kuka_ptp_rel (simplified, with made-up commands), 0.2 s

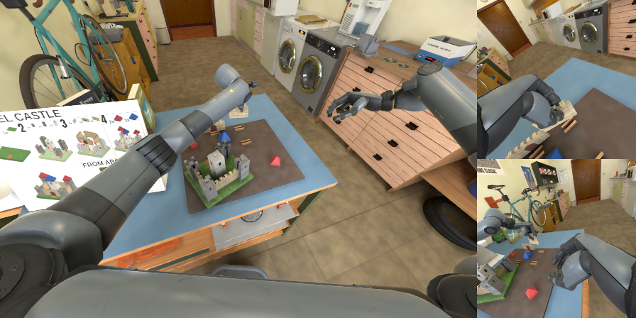R joints 50 69 -36 66 134 -71 -6, 635 -317 234, -28 74 -61, 93 35 1, 16, tips 17 30 123, 25 63 124, 6 63 125, -13 40 67. L joints 65 16 -43 56 33 -64 54, 783 29 153, 3 -20 -98, -99 -11 -1, 3, tips 17 -36 123, 24 -56 125, 6 -56 125, -13 -40 61. Torso joints 774. Base. Head 3 52. Camera 126 4 591, 62 4 -78, 6 -100 0

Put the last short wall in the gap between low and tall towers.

R: PTP_REL {A1 -0.04, A2 0.01, A3 0.00, A4 0.05, A5 0.01, A6 0.04, A7 -0.01}
R: GRIP(15.9)
L: PTP_REL {A1 -3.38, A2 5.56, A3 2.64, A4 13.54, A5 4.46, A6 -5.48, A7 -5.66}
L: GRIP(0.4)
L: SET_ring({ring_x -0.1, ring_y 0.0, ring_z -2.5})
